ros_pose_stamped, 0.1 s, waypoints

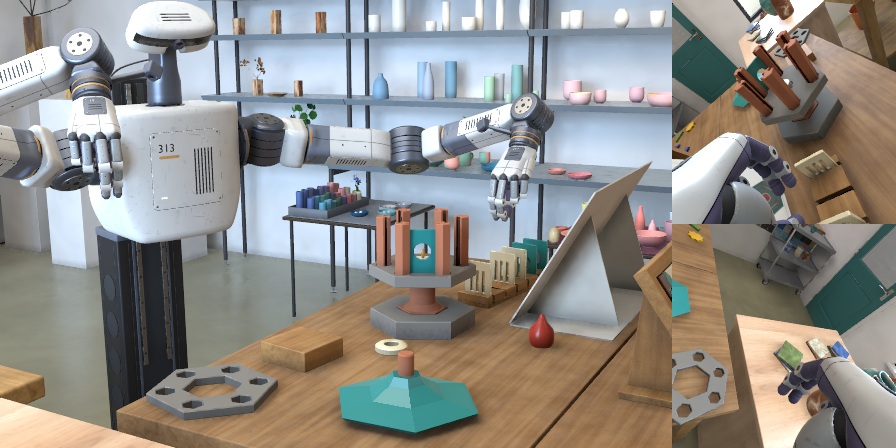R 452 -312 319, 0 0 -100, 93 -36 0, 67, tips 15 6 124, 24 88 125, 7 88 126, -10 41 66, -21 39 59. L 534 507 174, 1 -2 -100, -34 94 -2, 25, tips 15 -27 124, 24 -67 125, 7 -67 125, -10 -40 66, -22 -39 59. Base. Camera 1775 -895 547, -77 60 -21, 62 79 -2
right_pose: {position: {x: 0.4519, y: -0.3119, z: 0.3195}, orientation: {x: -0.825, y: -0.565, z: 0.000, w: 0.002}}
right_gripper: {position: 0.0674}
right_thumb: {thumb_x: 0.0148, thumb_y: 0.0057, thumb_z: 0.1241}
right_index: {index_x: 0.0239, index_y: 0.0883, index_z: 0.1252}
right_middle: {middle_x: 0.0065, middle_y: 0.0879, middle_z: 0.1256}
right_ring: {ring_x: -0.0095, ring_y: 0.0405, ring_z: 0.0656}
right_little: {little_x: -0.0209, little_y: 0.0388, little_z: 0.0595}
left_pose: {position: {x: 0.5337, y: 0.5067, z: 0.1745}, orientation: {x: -0.174, y: 0.985, z: -0.010, w: 0.001}}
left_gripper: {position: 0.0248}
left_thumb: {thumb_x: 0.0154, thumb_y: -0.0270, thumb_z: 0.1241}
left_index: {index_x: 0.0239, index_y: -0.0666, index_z: 0.1248}
left_middle: {middle_x: 0.0066, middle_y: -0.0669, middle_z: 0.1250}
left_ring: {ring_x: -0.0097, ring_y: -0.0400, ring_z: 0.0660}
left_little: {little_x: -0.0217, little_y: -0.0392, little_z: 0.0591}
base: {forward: 0.0000, left: 0.0000, turn_left: 0.000}

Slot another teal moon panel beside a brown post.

right_pose: {position: {x: 0.4520, y: -0.3118, z: 0.3195}, orientation: {x: -0.825, y: -0.565, z: 0.000, w: 0.002}}
right_gripper: {position: 0.0677}
right_thumb: {thumb_x: 0.0149, thumb_y: 0.0055, thumb_z: 0.1241}
right_index: {index_x: 0.0239, index_y: 0.0885, index_z: 0.1252}
right_middle: {middle_x: 0.0065, middle_y: 0.0879, middle_z: 0.1252}
right_ring: {ring_x: -0.0096, ring_y: 0.0406, ring_z: 0.0646}
right_little: {little_x: -0.0206, little_y: 0.0387, little_z: 0.0595}
left_pose: {position: {x: 0.5145, y: 0.5798, z: 0.1276}, orientation: {x: -0.131, y: 0.991, z: -0.004, w: 0.000}}
left_gripper: {position: 0.0249}
left_thumb: {thumb_x: 0.0154, thumb_y: -0.0271, thumb_z: 0.1241}
left_index: {index_x: 0.0239, index_y: -0.0665, index_z: 0.1247}
left_middle: {middle_x: 0.0066, middle_y: -0.0667, middle_z: 0.1251}
left_ring: {ring_x: -0.0097, ring_y: -0.0401, ring_z: 0.0655}
left_little: {little_x: -0.0212, little_y: -0.0393, little_z: 0.0582}
